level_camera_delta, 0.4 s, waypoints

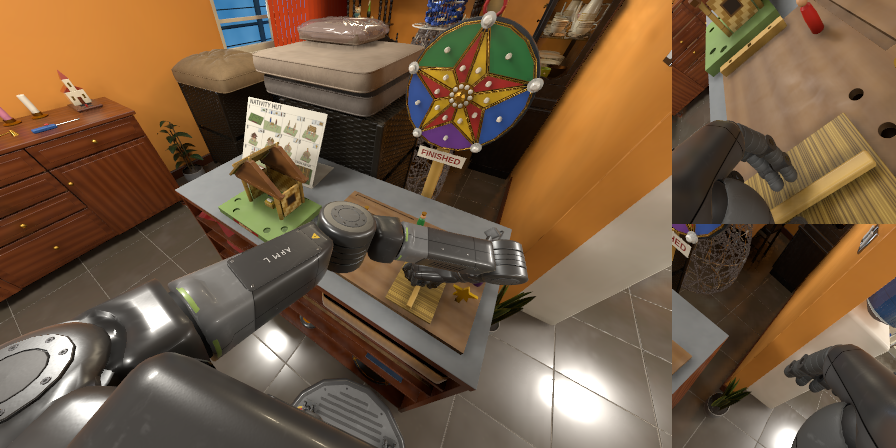R 502 147 145, 0 100 0, 50 0 87, 96, tips 15 -12 123, 21 106 124, 4 106 125, -13 107 122, -28 104 102. L 229 551 305, 0 100 0, 82 0 -57, 30, tips 15 -24 124, 24 -69 125, 6 -69 126, -10 -41 66, -21 -39 59. Base. Head 20 46. Camera 608, -1 73 68, 100 1 0

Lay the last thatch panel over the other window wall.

R500500500 L499512500499499500501t500500500i500499501m500500500r500500500l500500499 B500500500 E500500
